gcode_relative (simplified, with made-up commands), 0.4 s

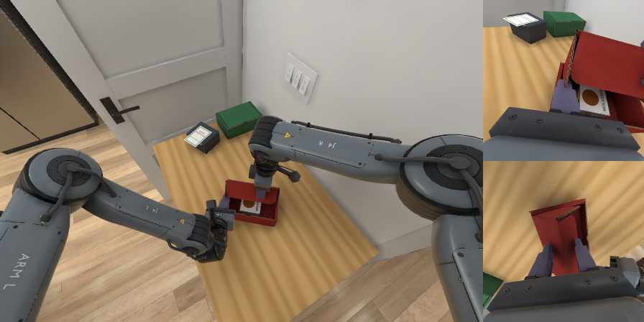R 547 -45 163, -4 1 -100, -99 14 4, 43. L 526 79 103, 89 -8 -46, -8 -100 3, 2. Base. Head 4 55. Camera 232 4 771, 58 4 -82, 6 -100 0

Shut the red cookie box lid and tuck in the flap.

T1 G91 G1 X1.1 Y-0.5 Z1.4 A-0.1 B0.2 C-0.1 S41.7
T2 G91 G1 X-0.9 Y1.9 Z0.2 A0.1 B0.1 C0.0 S17.6
